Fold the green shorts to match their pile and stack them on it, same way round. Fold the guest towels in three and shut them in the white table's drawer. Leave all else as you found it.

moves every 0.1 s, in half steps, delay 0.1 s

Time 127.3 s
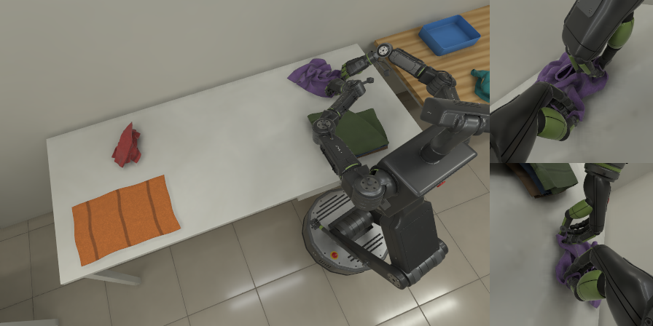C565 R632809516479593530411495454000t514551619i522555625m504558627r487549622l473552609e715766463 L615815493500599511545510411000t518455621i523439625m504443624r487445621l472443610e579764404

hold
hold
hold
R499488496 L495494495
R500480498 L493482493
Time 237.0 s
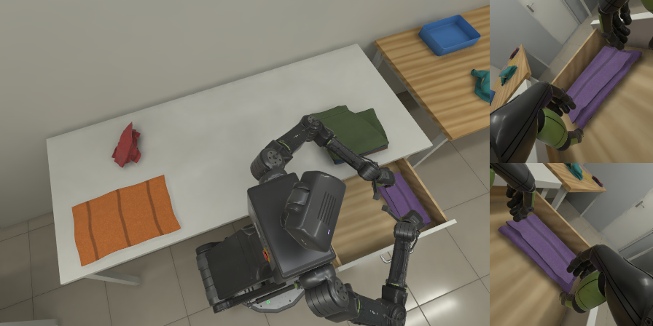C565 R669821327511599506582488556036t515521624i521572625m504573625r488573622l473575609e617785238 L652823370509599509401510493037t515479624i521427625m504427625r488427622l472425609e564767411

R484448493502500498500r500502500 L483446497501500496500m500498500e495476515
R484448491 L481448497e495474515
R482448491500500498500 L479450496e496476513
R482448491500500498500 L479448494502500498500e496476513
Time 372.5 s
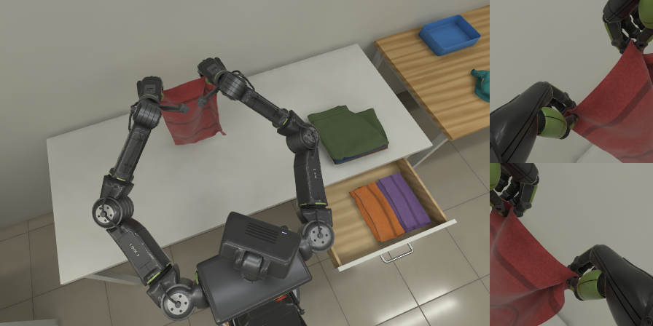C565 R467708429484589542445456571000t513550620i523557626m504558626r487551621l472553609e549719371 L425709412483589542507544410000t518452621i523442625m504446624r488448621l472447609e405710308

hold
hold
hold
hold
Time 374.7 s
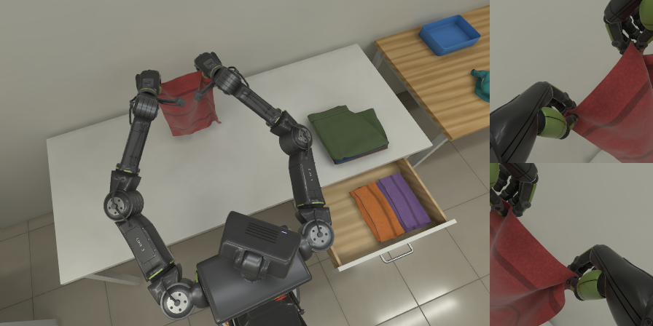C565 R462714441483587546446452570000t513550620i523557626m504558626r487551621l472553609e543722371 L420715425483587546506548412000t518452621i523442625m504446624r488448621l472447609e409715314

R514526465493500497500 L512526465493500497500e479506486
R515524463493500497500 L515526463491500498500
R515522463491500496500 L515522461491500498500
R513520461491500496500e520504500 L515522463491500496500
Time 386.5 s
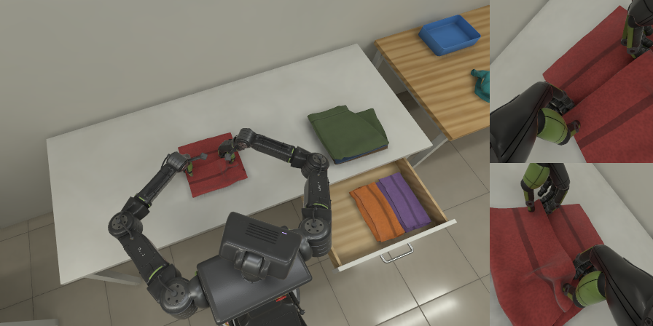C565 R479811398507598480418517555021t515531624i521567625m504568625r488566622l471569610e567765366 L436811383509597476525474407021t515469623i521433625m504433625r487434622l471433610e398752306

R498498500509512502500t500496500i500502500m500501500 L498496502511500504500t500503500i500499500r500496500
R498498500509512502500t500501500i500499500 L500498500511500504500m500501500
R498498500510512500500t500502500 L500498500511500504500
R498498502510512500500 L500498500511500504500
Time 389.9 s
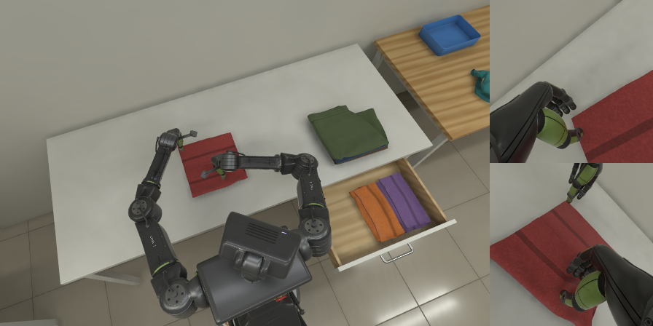C565 R471805380506599484452517586032t515524625i521570625m504570625r487570621l473573610e557767366 L423806416509600497531494405034t515478625i521428625m504428625r487428622l472426609e414750318

L497498507500500500500
R499500496
hold
L501498496
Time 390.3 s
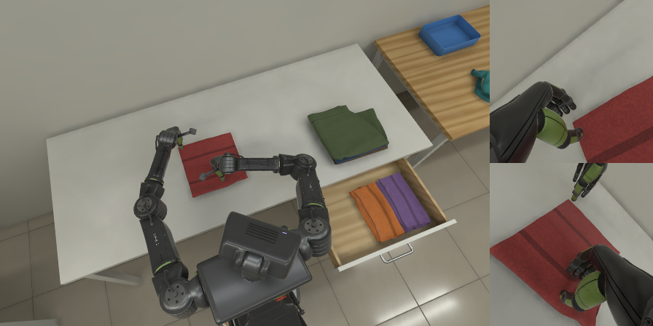C565 R470805378507598484453517586032t515524625i521570625m504570625r487570621l473573610e555768366 L423806418509599496531493405034t515478625i521428625m504428625r487428622l472426609e418749321

hold
R500498498
R497500496
R493502495500502500500
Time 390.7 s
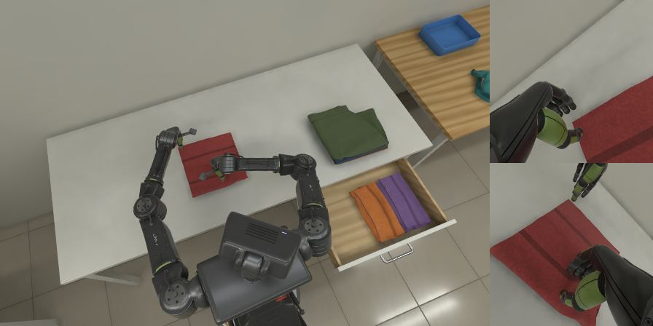C565 R470806378507598484452517586032t515524625i521570625m504570625r487570621l473573610e555768366 L423806418509600496531494405034t515478625i521428625m504428625r487428622l472426609e418750320

R489506496500504500500
R487508496500504500500
R487510496500504500500
R489512496500504500500
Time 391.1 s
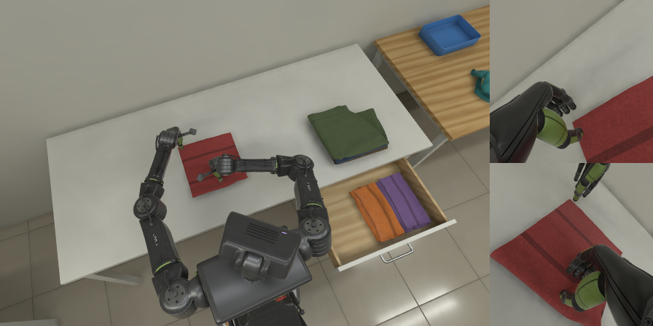C565 R468807378506598484455517587032t515524625i521570625m504570625r487570621l473573610e553769366 L423806418509600496531494405034t515478625i521428625m504428625r487428622l472426609e418750320

R493510497500504500500
R496506499
hold
R500500498
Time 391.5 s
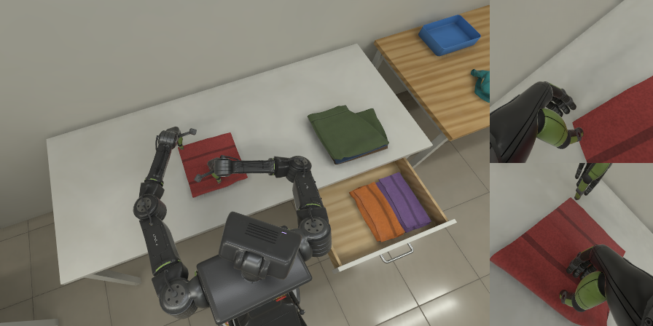C565 R466810378506598483457518588032t515524625i521570625m504570625r487570621l473573610e551770365 L423806418509600496531494405034t515478625i521428625m504428625r487428622l472426609e418750320

hold
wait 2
R502500498
R502502498e500496502
R500504498e500496502
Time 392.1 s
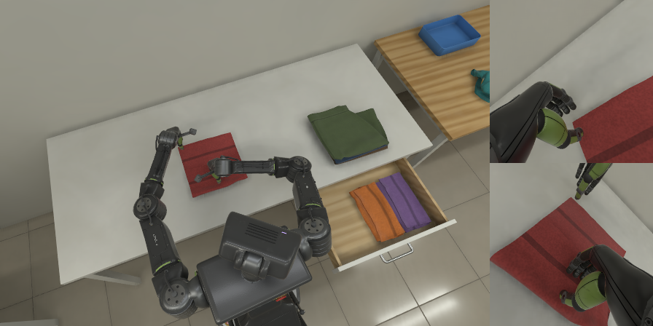C565 R466810378506598483457518588032t515524625i521570625m504570625r487570621l473573610e551770365 L423806418509600496531494405034t515478625i521428625m504428625r487428622l472426609e418750320

R500504500
R500504500
R502504500
R502504498
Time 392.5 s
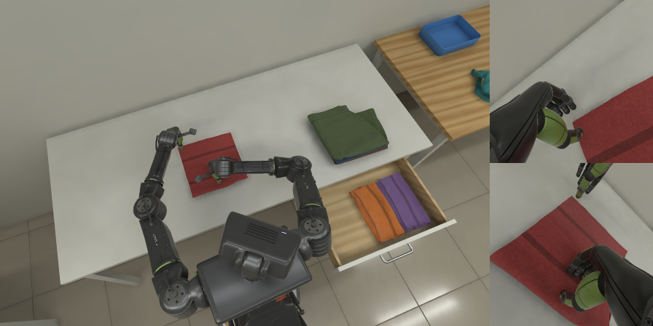C565 R466811378506598483456518588031t515524625i521570625m504570625r487570621l473573610e551770365 L423806418509600496531494405034t515478625i521428625m504428625r487428622l472426609e418750320

R502504498
R500506498
R502498498
R502496498i500501500
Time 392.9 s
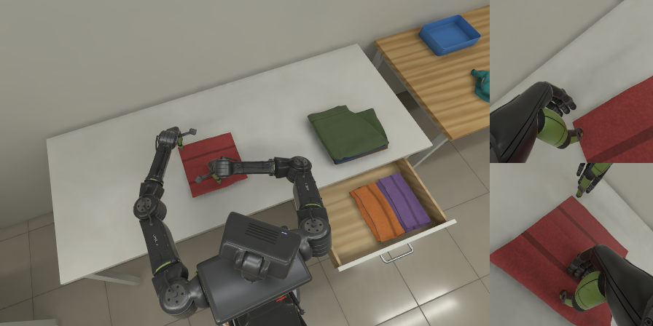C565 R466812378506599484456517588031t515524625i521569625m504569625r487570621l473573610e551770365 L423806418509600496531494405034t515478625i521428625m504428625r487428622l472426609e418750320

Rm501501501
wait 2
Ri500501501
R500498498
R500494498
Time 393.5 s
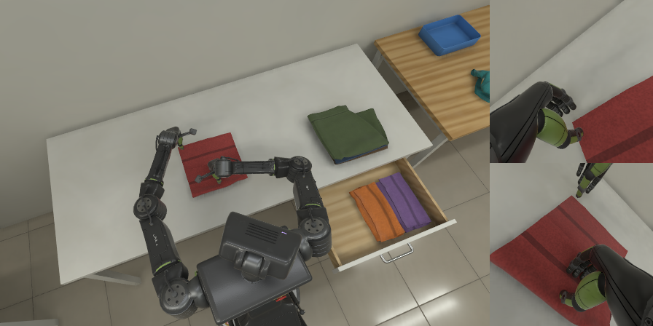C565 R466812378506598484457517588031t515524625i521570626m505570625r487570621l473573610e551770365 L423806418509600496531494405034t515478625i521428625m504428625r487428622l472426609e418750320

Ri500501500m499501501
R500494498
hold
hold
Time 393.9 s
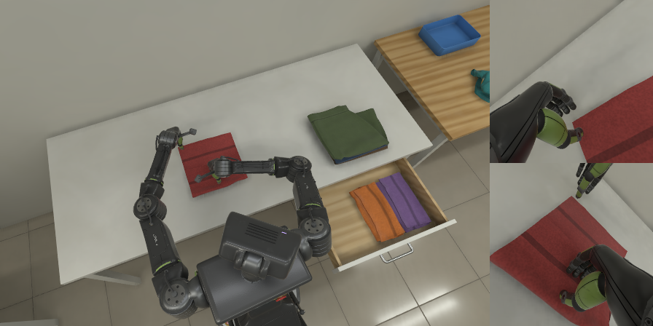C565 R466811378506598483457518588032t515524625i521570626m504570626r487570621l473573610e551770365 L423806418509600496531494405034t515478625i521428625m504428625r487428622l472426609e418750320

R502498498m500500499
R504498499
R508498501500502500500
R513498502
R517498505502502500500
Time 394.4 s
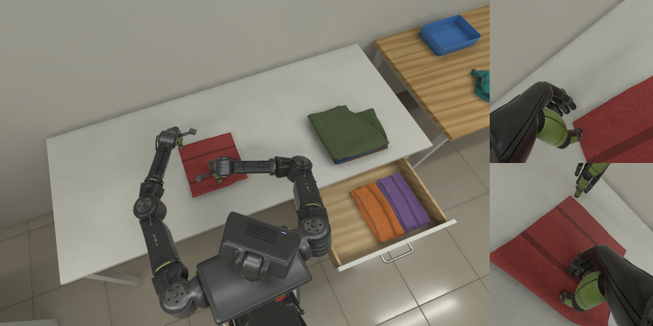C565 R467811378506598483457518589032t515524625i521570626m504570625r487570621l473573610e552770365 L423806418509600496531494405034t515478625i521428625m504428625r487428622l472426609e418750320

R524498508502502500500i500499500
R528498509500504500500
R528498509500504498500
R527498511500504498500
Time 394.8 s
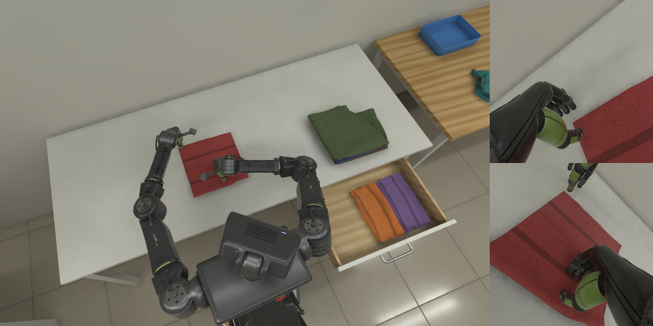C565 R472811380506599484459517590032t515524625i521570626m504570625r487570621l473573610e556770365 L423806418509600496531494405034t515478625i521428625m504428625r487428622l472426609e418750320

R525498514502504500500
R523498516502504500500
R522498518500504500500
R522498522500504498500
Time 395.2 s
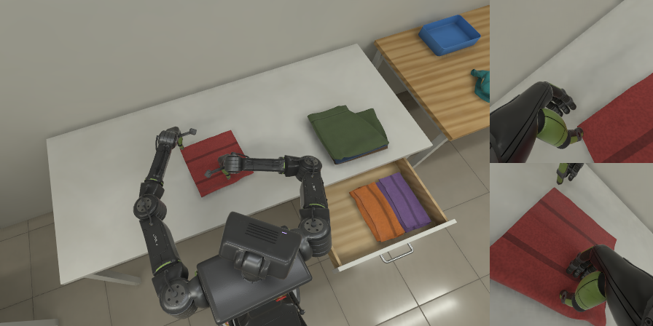C565 R477811384506599484462517591032t515524625i521569626m504570625r487570621l473573610e561769365 L423806418509600496531494405034t515478625i521428625m504428625r487428622l472426609e418750320

R520498523500504498500
R519498523502504500500
R517498523
R517498523502502500500
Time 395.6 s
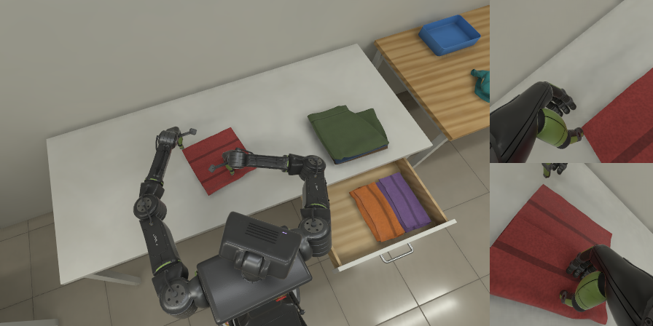C565 R482811389506599484465517592031t515524625i521569626m504570625r487570621l473573610e564768365 L423806418509600496531494405034t515478625i521428625m504428625r487428622l472426609e418750320

R515496524i500501500
R515498526502500502500
R513498526
R511498526502500502500
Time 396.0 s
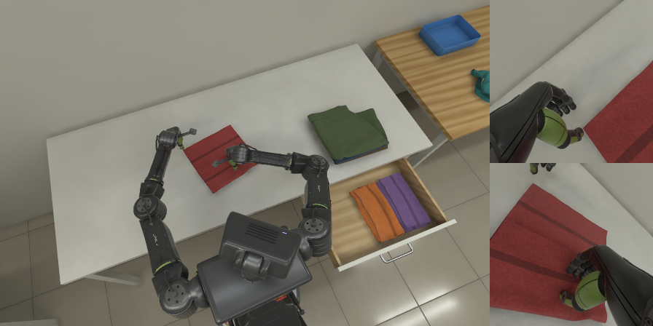C565 R485811395506599485465516592032t515524625i521570626m504570625r487570621l473573610e567768365 L423806418509600496531494405034t515478625i521428625m504428625r487428622l472426609e418750320

R509496527e507490503
R509498527504500501500e505490503
R511498526
R511498526502500502500
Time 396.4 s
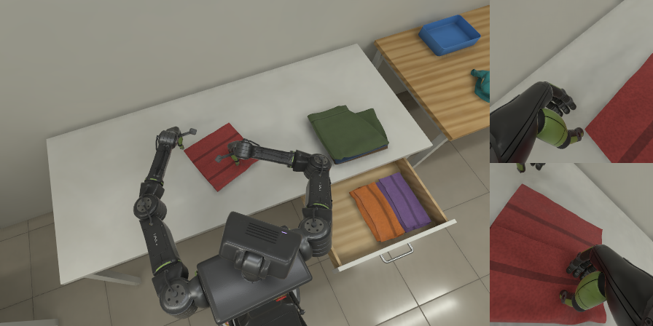C565 R487811401505599487464514592032t515524625i521570626m504570625r487570621l473573610e569766365 L423806418509600496531494405034t515478625i521428625m504428625r487428622l472426609e418749320

R509496527502502502500
R507496529502502502500
R507496529505500503500
R503496528
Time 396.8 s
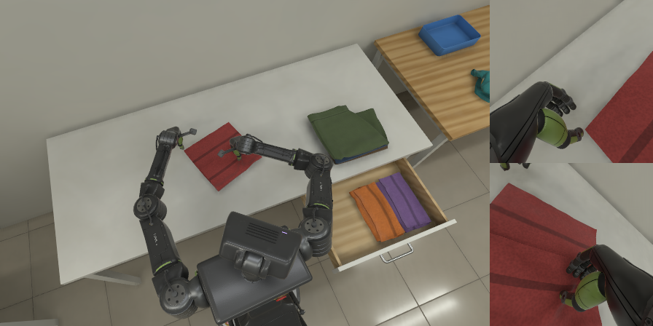C565 R489811407504599488465512593032t515524625i521570626m504570625r487570621l473573610e570765365 L423806418509600496531494405034t515478625i521428625m504428625r487428622l472426609e418750320

R498496525503500504500t500499500i500501500m500501500r500502500l500501500
R494494523503500504500
R492492522503498504500
R488488523503498506500
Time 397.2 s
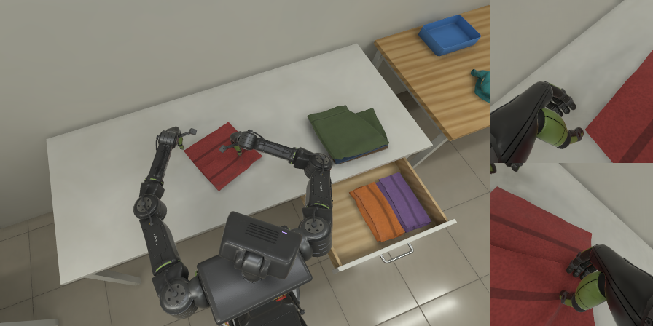C565 R489810413501599490464510593033t515523625i521571626m504571625r487572621l473574610e569765365 L423806418509600496531494405034t515478625i521428625m504428625r487428622l472426609e418750320

R488484523503498506500
R490482520503498504500
R491484516502498502500
R492486512500498502500
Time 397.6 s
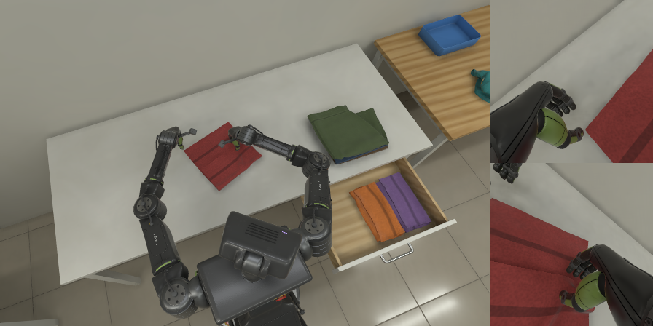C565 R487807418499600491462507592034t515523625i521571626m504571625r487572621l473574610e567764366 L423806418509600496531494405034t515478625i521428625m504428625r487428622l472426609e418750320

R495490507500498502500
R498494502
hold
hold
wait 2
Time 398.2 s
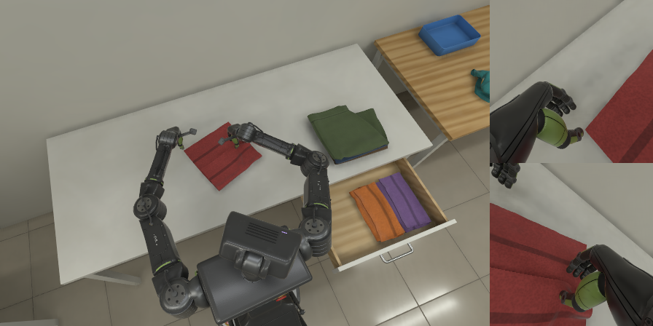C565 R486806420498600491461507592034t515523625i521571626m504571625r487572621l473574610e566763367 L423806418509600496531494405034t515478625i521428625m504428625r487428622l472426609e418750320

R497496496
hold
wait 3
R501498496 L501498494 B501499501
R502498491 L502498491 B502497502
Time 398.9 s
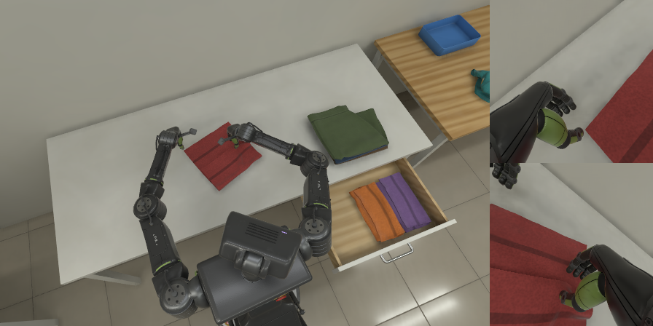C565 R485806420498600492461507592034t515523625i521571626m504571625r487572621l473574610e566763367 L423806418509600496531494405034t515478625i521428625m504428625r487428622l472426609e418750320

R504498487500502500500 L502498491500502500500 B504496504
R506498487 L506498491 B506494505
R505498485500504500500 L506498487500502500500 B507493506
R507498480 L505498485500504500500 B507491507
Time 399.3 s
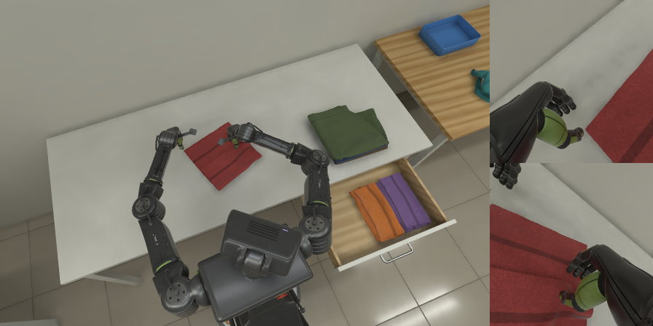C565 R485806419498600492461507592034t515523625i521571626m504571625r487572621l473574610e567764369 L423806418509600496531494405034t515478625i521428625m504428625r487428622l472426609e416750321

R508498476500504500500 L507496484500504500500 B508490509
R509496474 L509496482500504500500 B510490509
R509498474500504500500e512500498 L509498482500504500500 B510489510
R507498474500504500500e510496500 L507500482500504500500 B511488510
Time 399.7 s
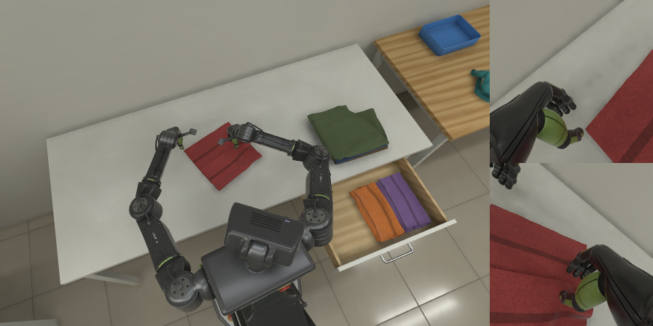C565 R486806419497600492461506592034t515523625i521571626m504571625r487572621l473574610e569765375 L423806418509600496531494405034t515478625i521428625m504428625r487428622l472426609e413750321

R507498472500504500500 L507498480500504500500 B511488511
R509498472500504500500 L511496482500504500500 B511489510
R509498472500504498500 L509498480500504500500 B510489510
R507496474500504500500 L509498480500504498500 B510488510
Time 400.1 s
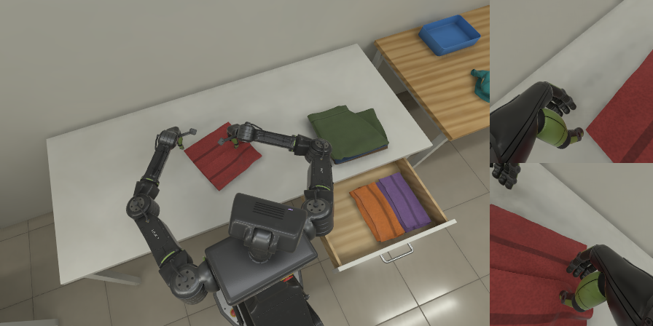C565 R485806420497600492462506592034t515523625i521571626m504571625r487572621l473574610e572765382 L423806418509600496531494405034t515478625i521428625m504428625r487428622l472426609e411751321

R507498474500504500500 L507498482500504498500 B510489510
R508498476 L510498486500504500500 B510490509
R506498479498502498500 L506498487500504500500 B508491508
R505498481 L503498485 B507492507
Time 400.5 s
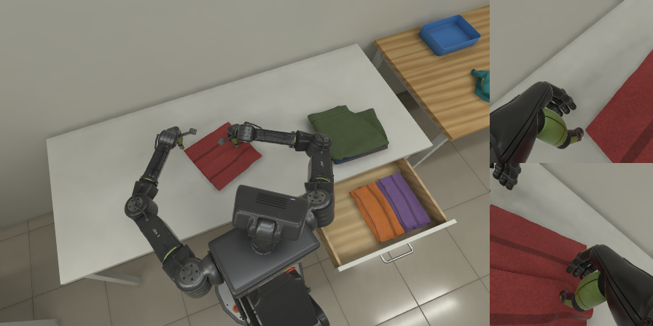C565 R485806420497600492461506592034t515523625i521571626m504571625r487572621l473574610e573765389 L423806419509600496531494405034t515478625i521428625m504428625r487428622l472426609e409751322

R505496483500502500500 L506496487500502500500 B506493506
R504496487 L504496489500502500500 B505495504
R502498491500502500500 L501498492 B503496503
R501498494 L501498494
